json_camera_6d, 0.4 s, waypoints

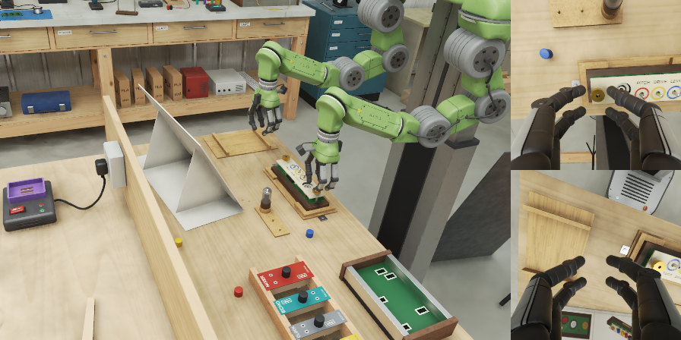R 27 -144 1552, -8 84 54, 69 44 -57, 30, tips 18 -23 147, 18 23 147, -18 23 146, -18 -23 147. L 186 37 1330, -8 83 55, -34 -54 77, 30, tips 18 23 147, 18 -23 147, -18 -23 147, -18 23 147. Base. Camera 837, 8 -84 -54
{"right": {"position": [0.027, -0.144, 1.552], "rotation": [0.716, -0.330, 0.615, 0.693, 0.439, -0.571], "gripper": 0.030, "thumb": [0.018, -0.023, 0.147], "index": [0.018, 0.023, 0.147], "middle": [-0.018, 0.023, 0.146], "ring": [-0.018, -0.023, 0.147]}, "left": {"position": [0.186, 0.037, 1.330], "rotation": [-0.936, 0.122, -0.331, -0.342, -0.540, 0.769], "gripper": 0.030, "thumb": [0.018, 0.023, 0.147], "index": [0.018, -0.023, 0.147], "middle": [-0.018, -0.023, 0.147], "ring": [-0.018, 0.023, 0.147]}, "base": [0.000, 0.000, 0.000]}

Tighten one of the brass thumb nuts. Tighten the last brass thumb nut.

{"right": {"position": [0.049, -0.123, 1.531], "rotation": [-0.086, -0.549, 0.831, 0.993, 0.020, 0.116], "gripper": 0.030, "thumb": [0.018, -0.023, 0.147], "index": [0.018, 0.023, 0.147], "middle": [-0.018, 0.023, 0.146], "ring": [-0.018, -0.023, 0.147]}, "left": {"position": [0.186, 0.036, 1.330], "rotation": [-0.935, 0.124, -0.334, -0.346, -0.536, 0.770], "gripper": 0.030, "thumb": [0.018, 0.023, 0.147], "index": [0.018, -0.023, 0.147], "middle": [-0.018, -0.024, 0.147], "ring": [-0.018, 0.023, 0.147]}, "base": [0.000, 0.000, 0.000]}
